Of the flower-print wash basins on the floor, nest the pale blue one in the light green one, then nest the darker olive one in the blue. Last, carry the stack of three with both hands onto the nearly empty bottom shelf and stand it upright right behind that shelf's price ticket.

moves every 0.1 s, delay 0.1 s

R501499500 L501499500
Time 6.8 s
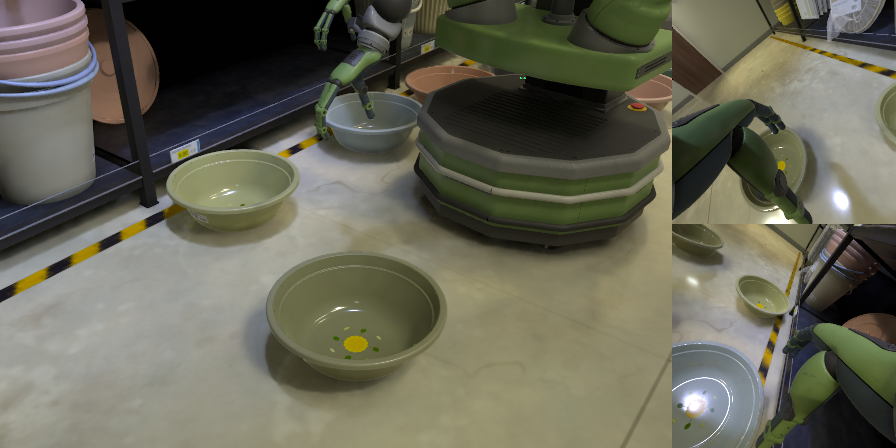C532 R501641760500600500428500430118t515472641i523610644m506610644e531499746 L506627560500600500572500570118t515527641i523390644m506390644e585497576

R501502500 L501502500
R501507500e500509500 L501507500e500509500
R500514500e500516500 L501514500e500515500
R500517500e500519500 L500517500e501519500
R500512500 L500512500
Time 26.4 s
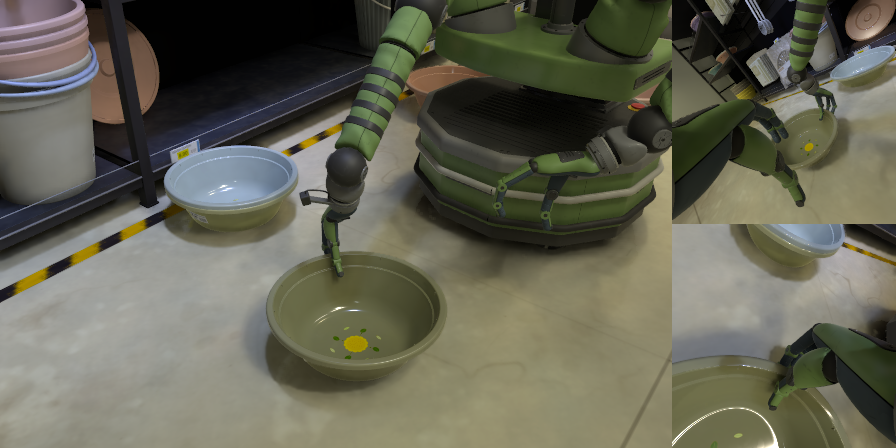C532 R500700535508594467477534591018t515516646i523546644m506552643e544577590 L585649501465594500594535499080t515506644i523412644m506412644e674523505

R501474504500502500500m500496500
R501456507500503500500m500495500
R501443512500505500500t501514501i498492496m499497498
R499435520500507500500t501529500i495484492m499494496
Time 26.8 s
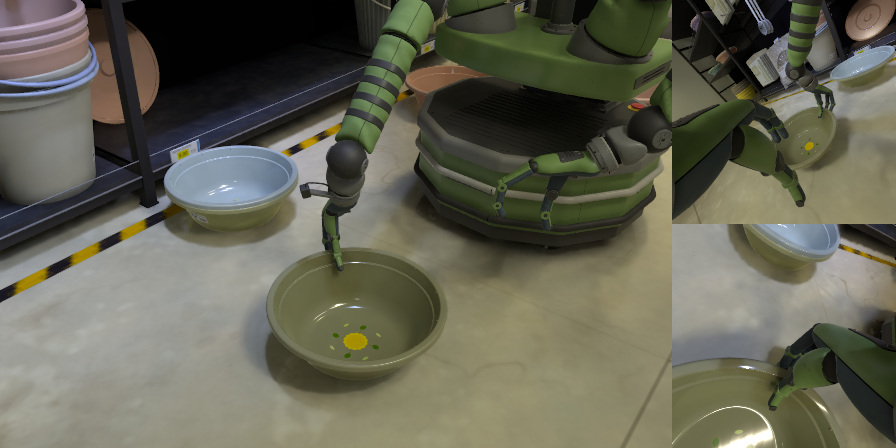C532 R500694536508594467478534592015t515516646i523545644m506547644e544570588 L585649501465594500594535499080t515506644i523412644m506412644e674523505

R497433528500508500500t502542497i493478487m499491494e502422505
R494437538500510500500t502538496i494476486m500489493e498424511
R491441546499511500500i494474485m500487493
R488451555499513500500i493476486
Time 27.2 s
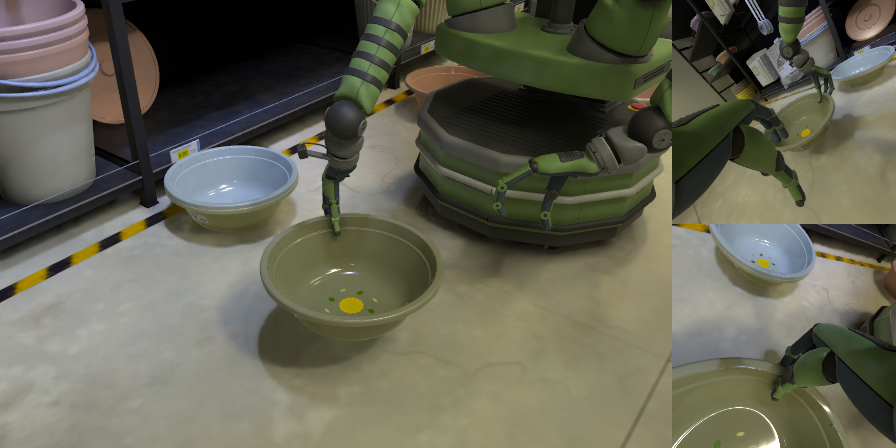C532 R499676542504594467485534593001t514530648i523545643m506546643e546548589 L585649501465594500594535499080t515506644i523412644m506412644e674523505

R486458558499513500500t506529496i493477487
R487467553499512500500
R489475545500510499500
R493483530
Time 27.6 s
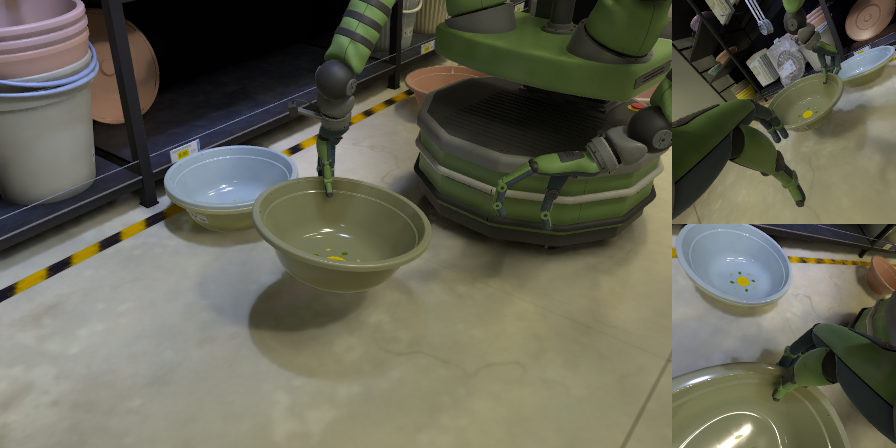C532 R494662559500594466497534594002t513529648i524544643m507548643e544529594 L585649501465594500594535499080t515506644i523412644m506412644e674523505

hold
hold
R499498502499501500500
Rt506528496i492478488
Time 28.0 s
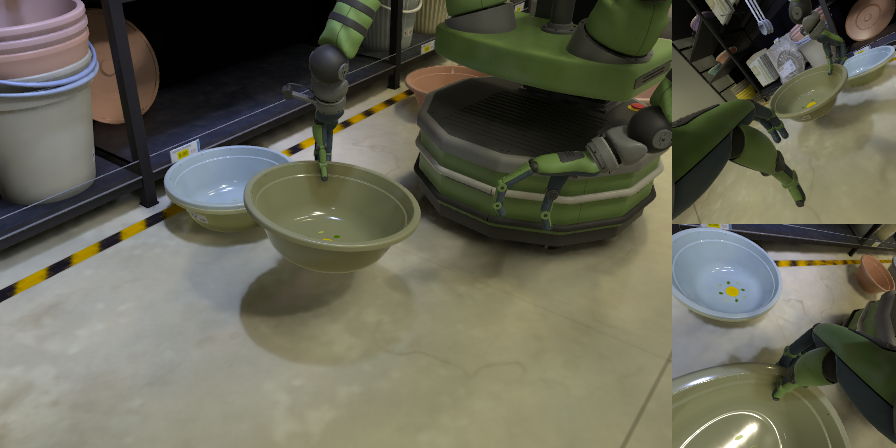C532 R493658566499594467503533594001t513529648i524543643m507548643e542524597 L585649501465594500594535499080t515506644i523412644m506412644e674523505

R500499501498500500500
hold
hold
R500499500498500500500t506528495
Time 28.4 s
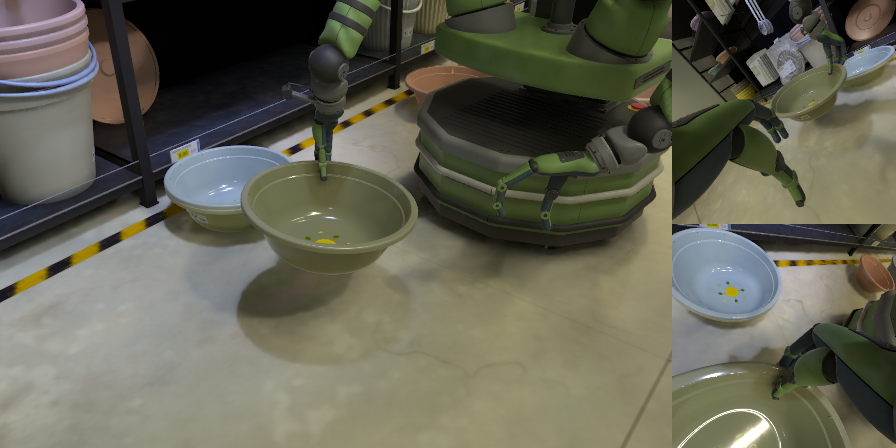C532 R493658566498594467503533594000t514530649i524544644m507547643e542524597 L585649501465594500594535499080t515506644i523412644m506412644e674523505

hold
hold
R497498512498503500500
R495498525499507500500
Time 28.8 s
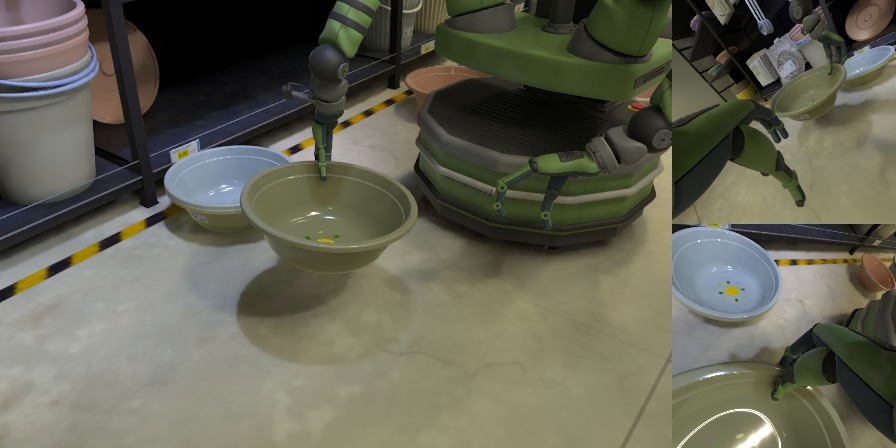C532 R493659566498594466503534594002t514529648i524544644m507547643e542524597 L585649501465594500594535499080t515506644i523412644m506412644e674523505

R490497543499513500500
R488497556499517500500
R485497566498520500500
R484497571498522500500
